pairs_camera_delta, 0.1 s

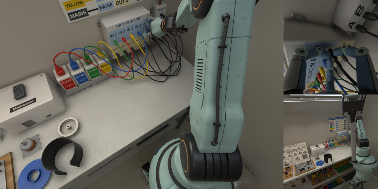R 32 -372 792, -55 -25 80, 16 91 39, 10, tips 0 -9 128, 14 6 132, -14 6 132. Base. Head -32 58. Camera 695, 0 -53 -85

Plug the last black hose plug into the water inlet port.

position x=-4 y=-5 z=+3 rotation rx=+0.1 ry=+0.0 rz=+0.0 grip=-10 thumb thumb_x=+0 thumb_y=+2 thumb_z=+0 index index_x=-16 index_y=-6 index_z=-11 middle middle_x=+16 middle_y=-7 middle_z=-12 | base forward=+0 left=+0 turn_left=+0.0
